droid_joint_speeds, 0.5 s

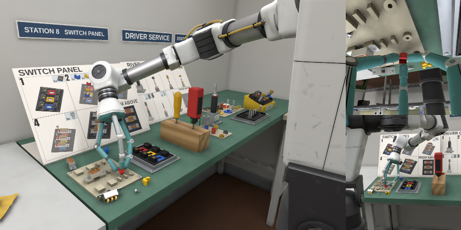R joints 80 31 -107 66 -57 84 -3, 473 -76 34, -52 29 -80, -78 -55 31, 12, tips 0 -14 199, 11 7 199, -9 5 198. Torso joints 376. Camera 32 340 377, 52 -80 -30, -83 -55 4

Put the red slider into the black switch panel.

[0.17, 0.04, -0.03, 0.15, -0.09, 0.04, -0.23, 0.95, 0.000, 0.000, 0.000, 0.000, 0.000, 0.000, 0.000, 0.000, 0.000, 0.000]
